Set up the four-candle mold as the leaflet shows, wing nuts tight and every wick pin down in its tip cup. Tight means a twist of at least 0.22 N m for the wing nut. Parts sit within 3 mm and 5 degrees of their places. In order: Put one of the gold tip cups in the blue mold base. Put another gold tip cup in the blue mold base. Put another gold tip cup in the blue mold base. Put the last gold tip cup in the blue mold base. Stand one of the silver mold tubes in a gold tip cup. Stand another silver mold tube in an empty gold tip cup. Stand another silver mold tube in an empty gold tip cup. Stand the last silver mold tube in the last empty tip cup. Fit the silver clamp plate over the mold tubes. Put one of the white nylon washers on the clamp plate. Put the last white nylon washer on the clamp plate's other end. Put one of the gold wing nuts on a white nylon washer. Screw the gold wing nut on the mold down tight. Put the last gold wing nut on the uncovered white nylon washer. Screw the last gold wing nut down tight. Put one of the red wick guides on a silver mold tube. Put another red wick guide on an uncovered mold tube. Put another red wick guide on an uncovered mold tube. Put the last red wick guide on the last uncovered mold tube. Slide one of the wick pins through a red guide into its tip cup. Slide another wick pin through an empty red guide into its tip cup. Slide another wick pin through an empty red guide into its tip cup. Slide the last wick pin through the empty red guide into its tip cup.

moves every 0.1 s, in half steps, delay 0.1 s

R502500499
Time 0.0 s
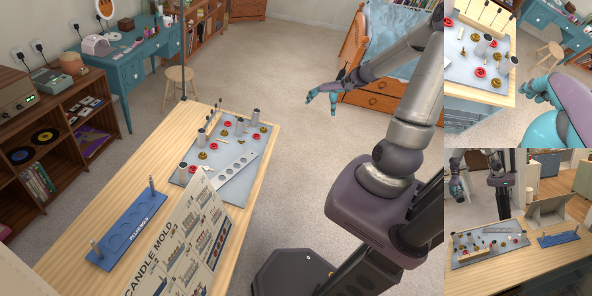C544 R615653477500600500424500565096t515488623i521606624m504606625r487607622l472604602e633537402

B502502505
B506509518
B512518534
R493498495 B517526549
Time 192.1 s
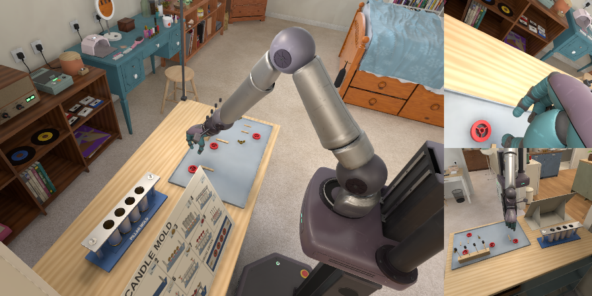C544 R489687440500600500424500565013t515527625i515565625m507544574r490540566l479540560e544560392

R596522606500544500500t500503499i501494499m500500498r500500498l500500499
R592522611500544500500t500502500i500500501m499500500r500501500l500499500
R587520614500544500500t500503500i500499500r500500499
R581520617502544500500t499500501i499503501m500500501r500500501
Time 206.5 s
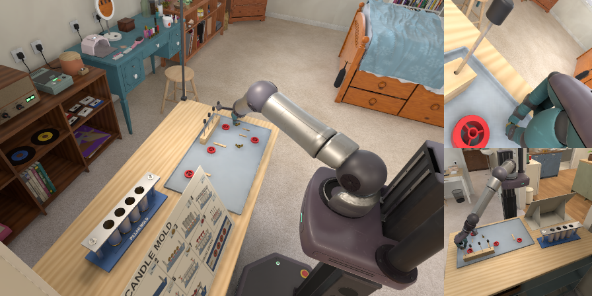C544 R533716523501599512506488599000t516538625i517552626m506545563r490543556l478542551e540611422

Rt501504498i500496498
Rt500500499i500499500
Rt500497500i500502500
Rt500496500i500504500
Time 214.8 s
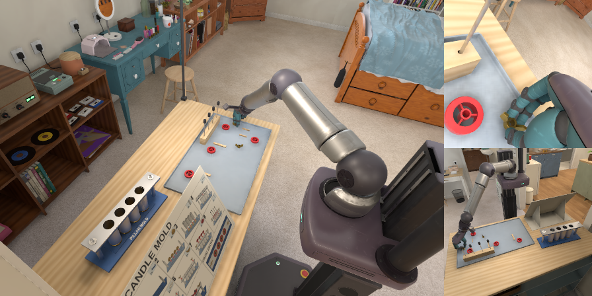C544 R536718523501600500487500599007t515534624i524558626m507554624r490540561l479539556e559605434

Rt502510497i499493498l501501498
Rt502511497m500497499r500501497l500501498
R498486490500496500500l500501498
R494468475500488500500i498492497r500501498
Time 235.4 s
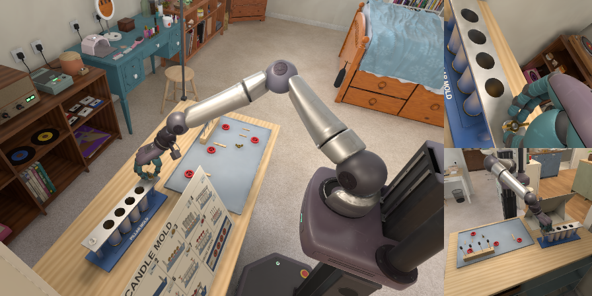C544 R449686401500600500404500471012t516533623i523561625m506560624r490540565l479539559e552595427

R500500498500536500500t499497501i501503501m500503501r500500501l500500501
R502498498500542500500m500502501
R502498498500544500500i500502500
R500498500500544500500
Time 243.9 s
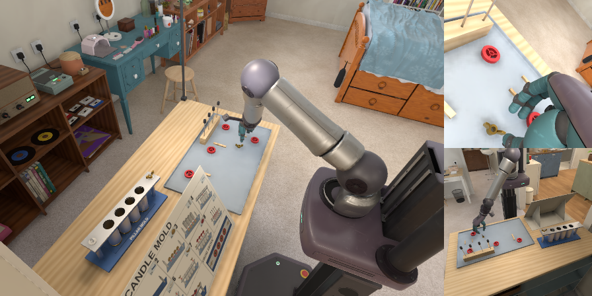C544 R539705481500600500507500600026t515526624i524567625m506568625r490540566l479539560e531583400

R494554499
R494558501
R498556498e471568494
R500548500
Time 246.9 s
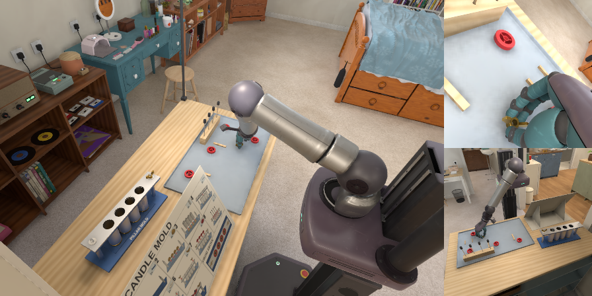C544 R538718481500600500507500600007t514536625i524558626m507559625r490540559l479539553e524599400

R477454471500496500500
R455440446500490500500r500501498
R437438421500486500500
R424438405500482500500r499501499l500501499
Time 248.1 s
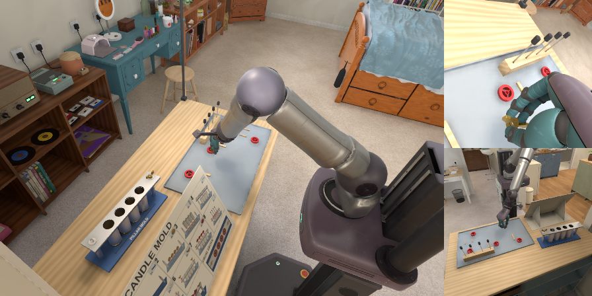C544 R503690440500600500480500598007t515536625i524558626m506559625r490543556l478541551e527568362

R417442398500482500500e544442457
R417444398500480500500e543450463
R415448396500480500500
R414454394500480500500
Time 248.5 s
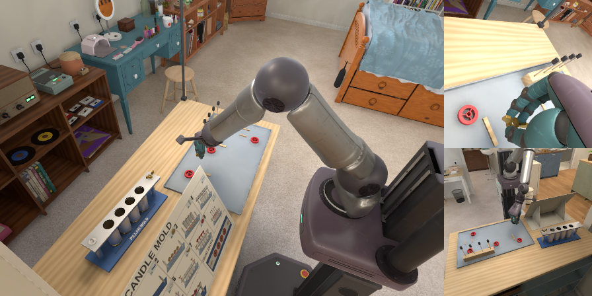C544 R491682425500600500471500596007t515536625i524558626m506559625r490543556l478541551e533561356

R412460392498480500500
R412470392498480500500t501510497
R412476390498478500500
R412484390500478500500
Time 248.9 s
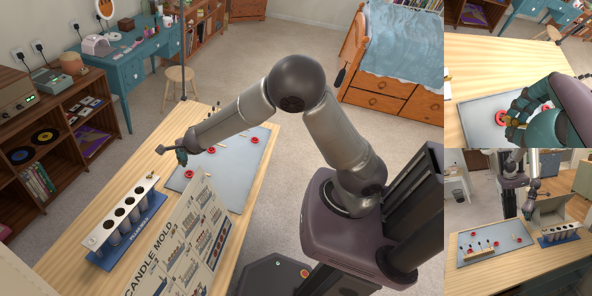C544 R474675405500600500459500591007t515536625i524558626m506559625r490543556l478541551e537557350

R410492389500478500500
R410500389500480500500e482522478
R410504391498480500500
R412508390498480502500
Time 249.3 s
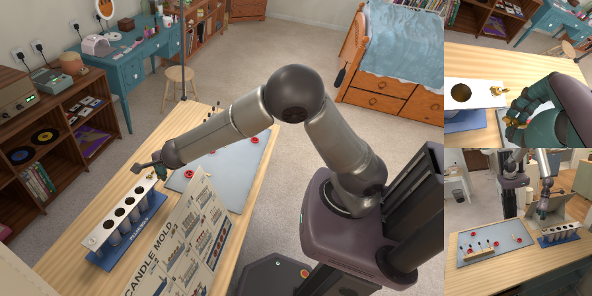C544 R461675389501600500450500586007t515536625i524558626m506559625r490543556l478541551e536559346

R412508390498478502500
R412510388500478502500
R410510389500478500500
R410510389500480500500
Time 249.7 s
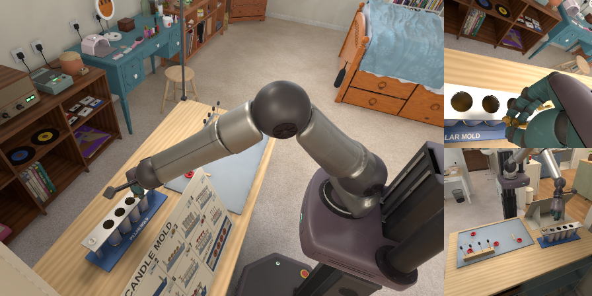C544 R445676370500600500439500579007t515536625i524558626m506559625r490543556l478541551e531565342

R410510391500480500500t500510497m500496499
R412510390498478502500
R414510392498478502500
R422508403498482502500
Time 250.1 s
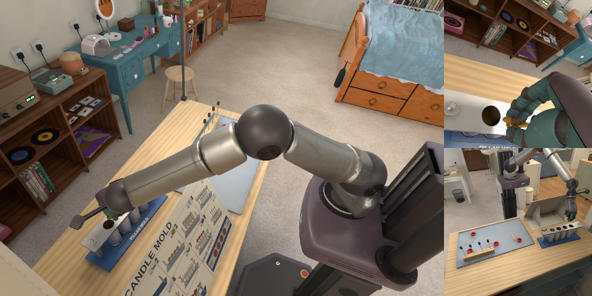C544 R430678352501600500430500572007t514536625i524558626m506559625r490543556l478541551e525575338

R435508419500486502500
R460504450500490502500t502511496i499493497m500494497
R482500475t502510497i499494498m500495498
hold
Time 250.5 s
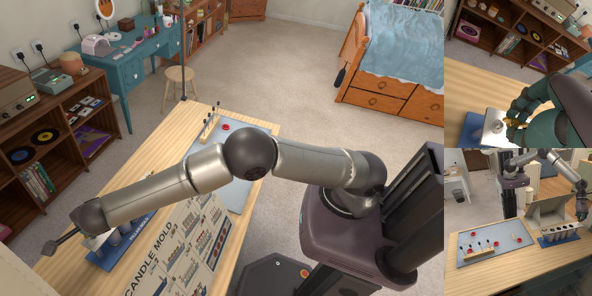C544 R419680339500600501425500566007t514536624i524557625m506559625r490543556l478541551e520586336

hold
hold
R502510500
R502522500
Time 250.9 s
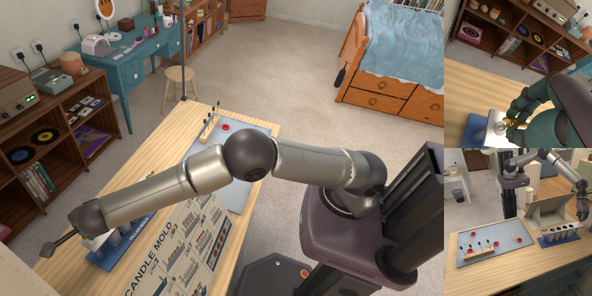C544 R419680338500600500424500565007t514536624i524558626m506559625r490543556l478541551e520587335

R502528500
R502526500
R502524502
R502522502500502500500
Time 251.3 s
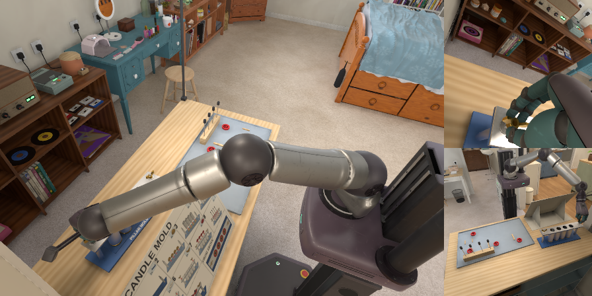C544 R419684338500600500424500565007t514536624i524558626m506559625r490543556l478541551e519589335

R502514502500516500500
R502506500500532500500
R502502500500544500500
R502502500500548500500t503513496m500494497
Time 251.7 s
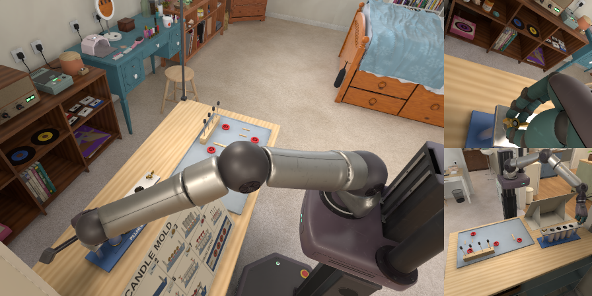C544 R419687338500600500432500573007t513536624i524557625m506559625r490543556l478541551e518593334

R502502500500550500500t504514495i499494498
R502502502500548500500t505515495m500493496
R502502502500536500500
hold
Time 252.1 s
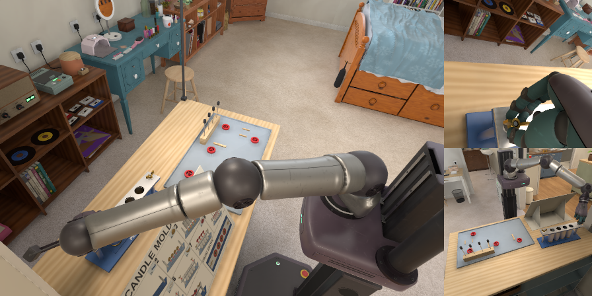C544 R418687338500600501456499590006t513536624i524556625m506559624r490543556l478541551e516606331

R504500501
hold
hold
R502500500t504511497i499496499m500494498
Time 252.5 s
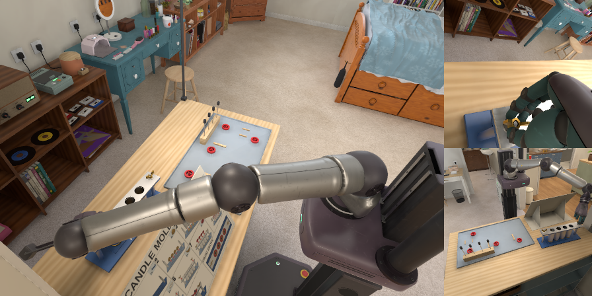C544 R418687338500600501459499591006t513536624i524556625m506559624r490543556l478541551e515607331

R500498500t501504499i500499499m500498499
R496496501t500499500i500501500m500501500
R494496503t500497500i500503500m500503500
R493494505t501495500i500505500m500505500
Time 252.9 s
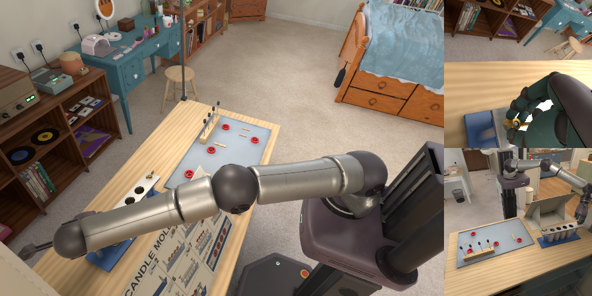C544 R418687338500600501459500591009t512534625i524556625m506561625r490543556l478541551e515608332

R493494507t502485499i500516500m500516500r500499504l500500503
R494494511t503484499m500512500l500499503
R494494511t502490499m500507500r500498507l501498506
R494494513t501498500r500499503l501499504
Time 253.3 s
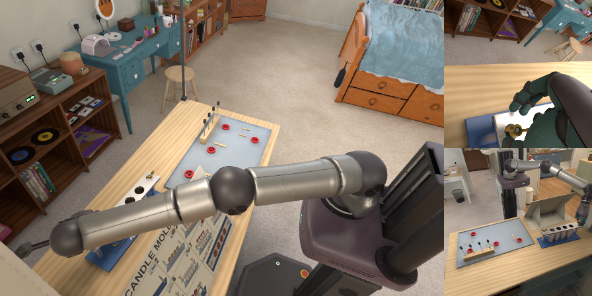C544 R416686339500600501459500591039t515519624i524572625m506574625r490541560l478540554e514612333

R494494513r500500502l500500503
R494494513r500500502l500500502
R494494515
R489494518500494500500r500500502
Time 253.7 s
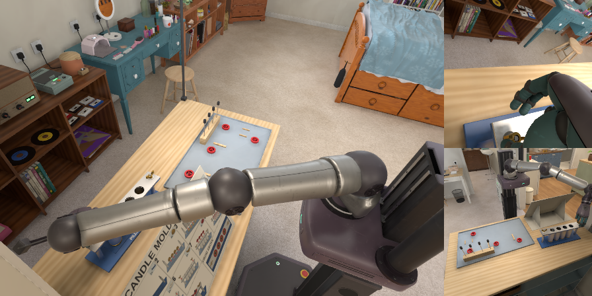C544 R414686341500600501459500591040t515518624i524573625m506574625r490541563l478540558e514614334

R485496523500486498500t501503500r500500502l501500501
R486498525500480498500t501505500
R488496524500478498500t501506500
R494496525502478500500t501507500r500500501
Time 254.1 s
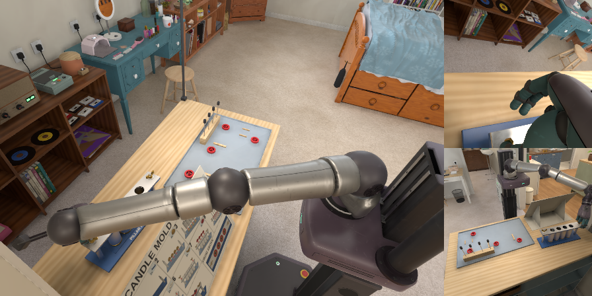C544 R411685344502600500451500587042t515516625i524573625m506574625r490541565l479540559e513616337

R500496526502478500500t501508499
R508498523502478500500t499508499
R515498520502478498500l500499501
R521498515502478498500
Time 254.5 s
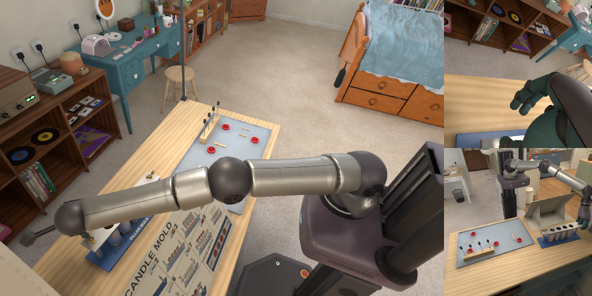C544 R411685347502600501442500581036t518522624i524573625m506574625r490541566l479540559e513609338

R524498508502478498500t497502500e507446509
R525498502502478498500t496500500
R525498494502478498500
R524498486502478498500t495497500
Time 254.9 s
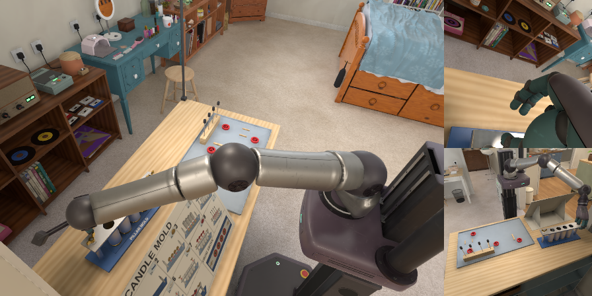C544 R414685348503600503432500574032t517526624i524573625m506574625r490541566l479539560e515600339

R523500480502478498500t496496500
R516500475502478498500t496494500
R510500472502478500500t497492501
R503500469502478500500t499492501
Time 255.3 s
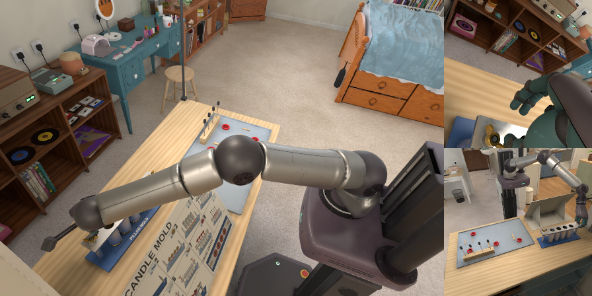C544 R416685346504600504424500565032t513526623i524573625m506574625r490541566l479539560e517594339

R499500468502478500500t500491501
R491500469502478498500t502492501
R485500472502478498500t504493501
R480500477502478500500t505495501
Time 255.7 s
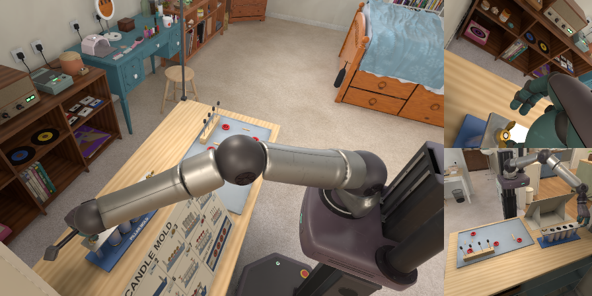C544 R415685341504600506416500555039t510519624i524573625m506574625r490541566l479539560e517593338

R477500483502476500500t507498500
R474498490502478500500t508501500
R475496498500478500500t508504500
R477496506500478500500t507507500
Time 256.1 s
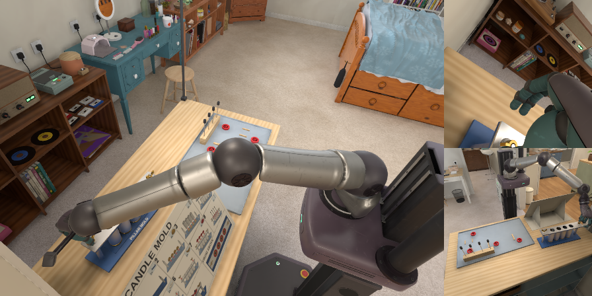C544 R411686338504600508410500543047t514511625i524573625m506574625r490541566l479539560e516597340

R482496513502478500500t504509500
R486498516502478500500t502511499
R493498519502478502500t500511499
R499498522502478502500t498510499
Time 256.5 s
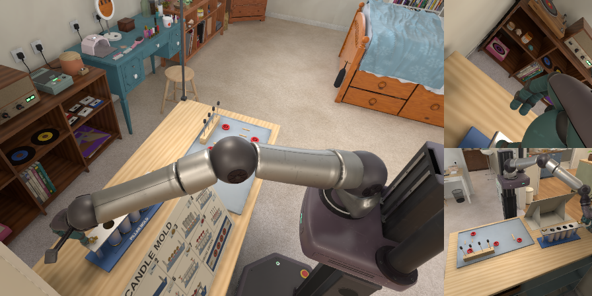C544 R408686340504599510405500532041t520517625i524573625m506574625r490541566l479539560e514599343

R505498521502478500500t496507499
R513498518502478500500t495505499
R519498515502478500500t494502500
R526498510502478500500t494500500
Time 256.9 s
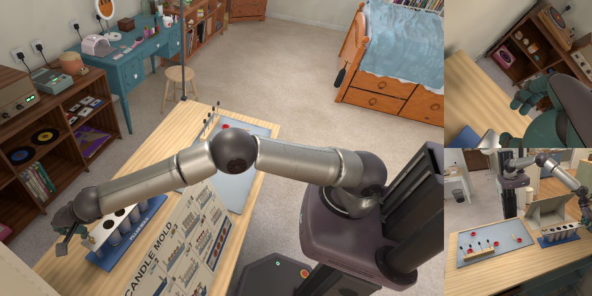C544 R408686343502599511402500518032t519526624i524573625m506574625r490541566l479539560e515595348

R529498504502478500500t494498500
R530498497502478500500t495495501
R529500491502478500500t495494501
R528500483502478500500t497492501
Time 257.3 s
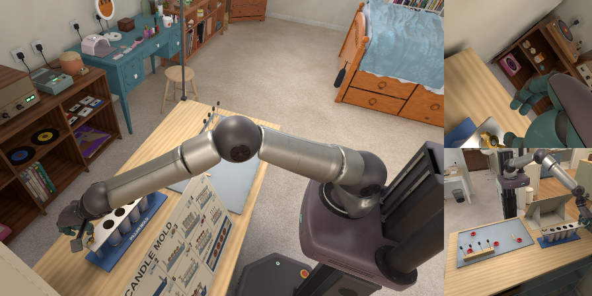C544 R412685343501599513400500508031t514527624i524573625m506574625r490541566l479539560e516591350

R525500476502478500500t498491501
R518500473504478499500t500491501
R514500472502478500500t502491501
R508500476502484500500t504493501
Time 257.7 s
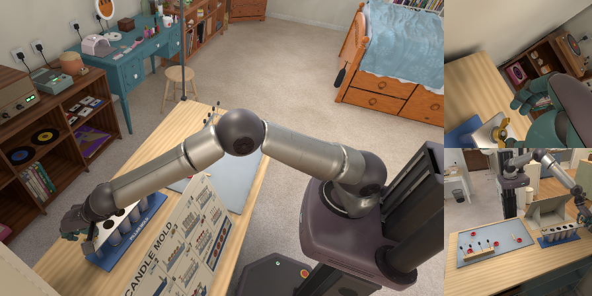C544 R414685340499599515400500495037t510522624i524573625m506574625r490541566l479539560e517588352

Rt505494500
Rt506497500
Rt506499500
Rt506501500
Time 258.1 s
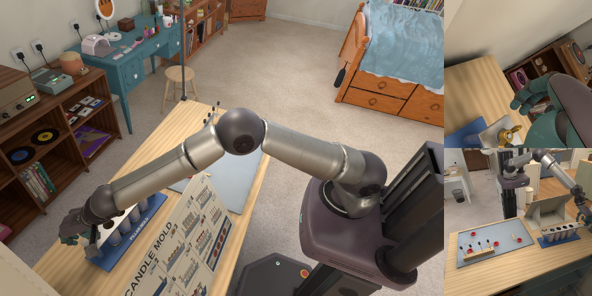C544 R415686338499599515401500490043t512515624i524573625m506574625r490541566l479539560e517588353

Rt506503500
Rt505504500
Rt505504500
Rt504505500
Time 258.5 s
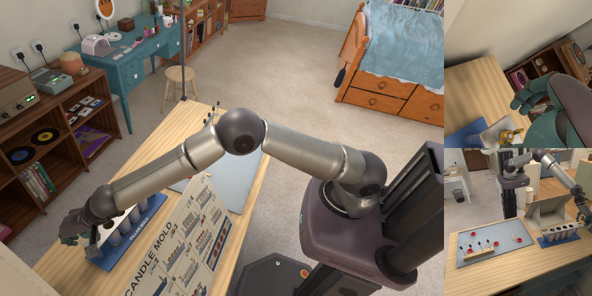C544 R415686338499599515401500490042t515516624i524573625m506574625r490541566l479539560e517588352

R500498490500494500500t504505500
R495498481500486502500t503505500
R490498477502480502500t503505500
R484498478502478502500t503506500
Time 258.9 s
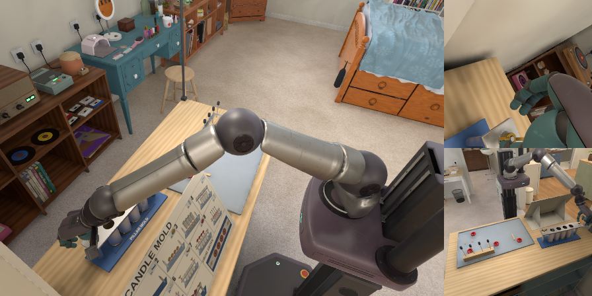C544 R415686336498599516401500485040t516518625i524573625m506574625r490541566l479539560e517588353

R481498483502478502500
R480498491502480502500t501507499
R480496499502480502500
R481498505502478502500t499506499
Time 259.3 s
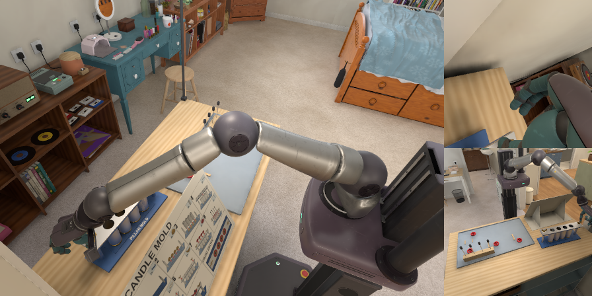C544 R411686333496598517404500473038t519520625i524573625m506574625r490541566l479539560e515592356

R484496513500478502500t498505499
R490498516500478500500t497503499
R495498521502478502500t495501500
R501498522502478502500t495499500
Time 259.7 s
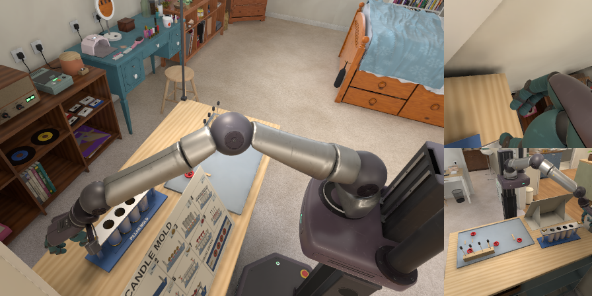C544 R408686334493598517408500461033t519525624i524573625m506574625r490541566l479539560e514597361

R508498525502478502500t494498500
R516498522502478502500t495497500
R521498519502478502500t495496500
R527498516502478502500t496495500
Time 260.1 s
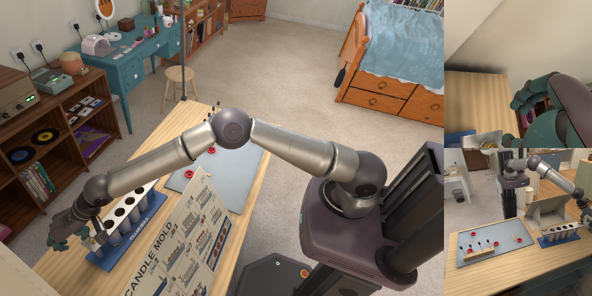C544 R409686337490598517414500449033t515525624i524573625m506574625r490541566l479539560e514598370

R532500509502478502500t497494501
R533500503502478502500t498493501
R534502495502478502500t499492501
R533502489502478500500t501492501
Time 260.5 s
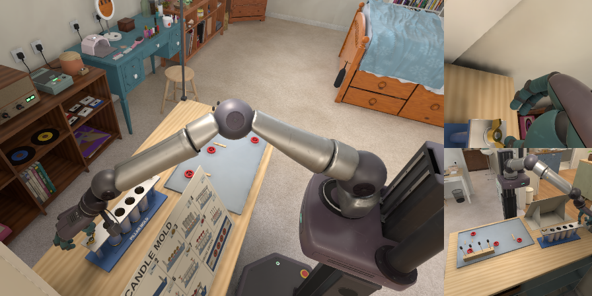C544 R413686338486598517421500438035t511523624i524573625m506574625r490541566l479539560e516596376

R530502483500478500500t503493501
R527500476500478502500t504494501
R520500475500478502500t505496501
R514498472500478502500t506499500
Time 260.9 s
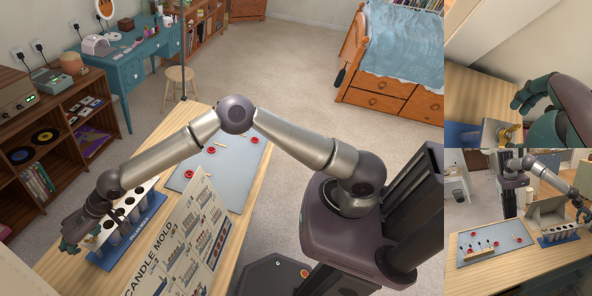C544 R417686335483597516430500429043t511515625i524573625m506574625r490541566l479539560e517597379

R506498471500478502500t506502500
R498498474502480502500t506504500
R492498477502480502500t506507500
R489498480500480502500t504509499
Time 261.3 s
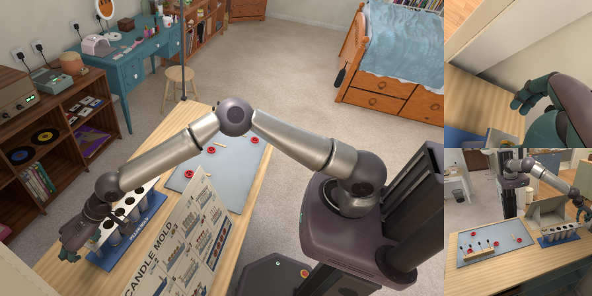C544 R417686331481597515438500422046t515512625i524573625m506574625r490541566l479539560e516600380

R484496486500478502500t502510499
R483498495501478504500t500511499
R483496505501478504500t498509499
R486498512501478504500t497507499
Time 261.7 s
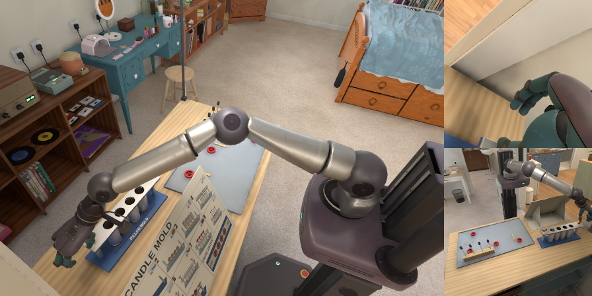C544 R414686328478597513450500414036t520522624i524573625m506574625r490541566l479539560e514607379

R489498518501478504500t496504499
R493498521500478502500t495501500
R500498524500478502500t494499500
R504498528501478504500t494497500
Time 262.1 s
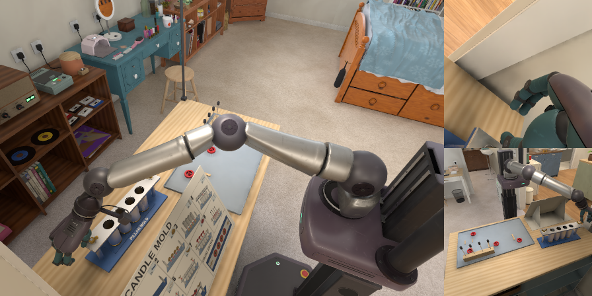C544 R412686330475596511459500409032t518526623i524573625m506574625r490541566l479539560e514612379

R513498528501480504500t495496500
R518498527501480504500t496494501
R524498525502478502500t497492501
R529498518502478502500t498490501
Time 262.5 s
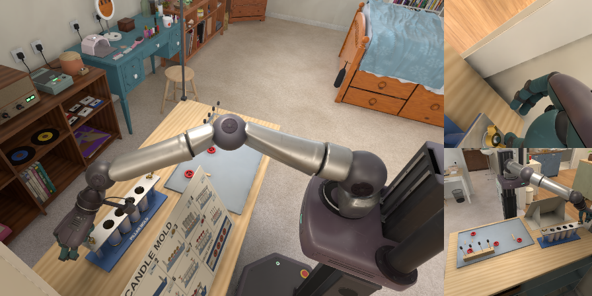C544 R414686333472596508471500404031t513527623i524573625m506574625r490541566l479539560e514614383

R532498513500478502500t499490501
R534498509500478502500t501489501e511510529
R535500503500478502500t502488502
R534500497500480502500t504488502
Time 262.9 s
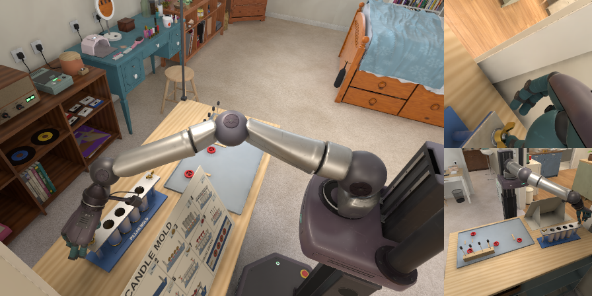C544 R418686334470595505483500401033t510525623i524573625m506574625r490541566l479539560e516614387

R531502491500480502500t507487502
R526502486500480502500t510488502
R520504483500480502500t512490501
R515504481500480500500t514492501
